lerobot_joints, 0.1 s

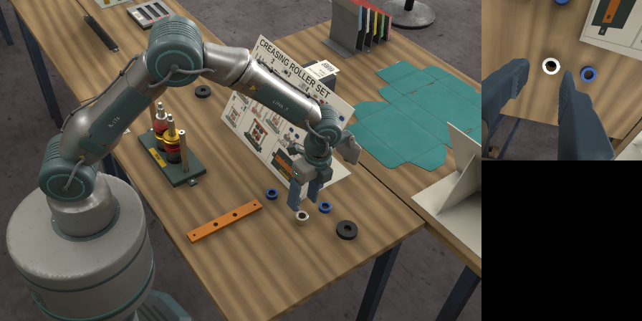R joints 41 36 94 1 51 61, 472 -378 89, -1 2 -100, 98 -20 -1, 46. Torso joints 158. Base. Camera -264 -873 1111, 49 50 -71, 71 -70 0
{"j1.pos": 40.7, "j2.pos": 35.9, "j3.pos": 94.0, "j4.pos": 0.6, "j5.pos": 51.0, "j6.pos": 60.7, "grip.pos": 51, "t1.pos": 157.6, "forward.pos": 0.0, "left.pos": 0.0, "turn_left.pos": 0.0}

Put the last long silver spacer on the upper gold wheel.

{"j1.pos": 40.7, "j2.pos": 38.0, "j3.pos": 95.0, "j4.pos": 0.2, "j5.pos": 47.4, "j6.pos": 60.9, "grip.pos": 51, "t1.pos": 157.6, "forward.pos": -0.1, "left.pos": -0.1, "turn_left.pos": 0.0}
